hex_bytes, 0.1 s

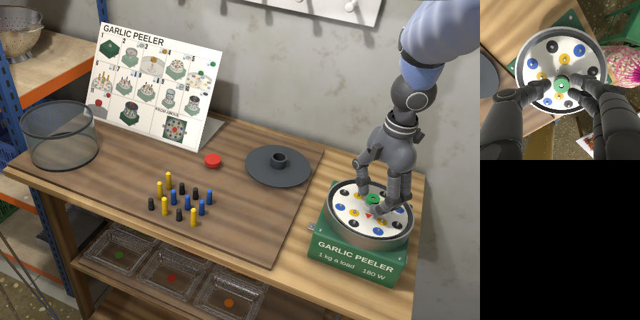R 336 595 636, 0 100 1, 45 0 -89, 32, tips 0 -28 177, 15 26 178, -15 26 178. Camera 752, 4 63 78, 100 -7 0

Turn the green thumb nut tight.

7FC7FA8048017FF5B7CB6800800800800800800800800800
